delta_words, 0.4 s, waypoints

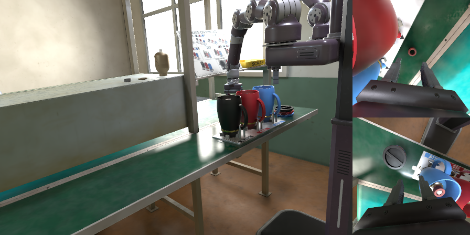R 562 221 1457, 0 100 -1, -31 -1 -95, 41. L 306 328 1414, 0 100 -1, -87 0 49, 52. Base. Camera 1197, -2 25 97, 100 9 0

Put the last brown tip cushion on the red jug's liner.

R right 30 down 40 away 20 ccw 17 close 4 L down 18 tipaway 0 B500500500
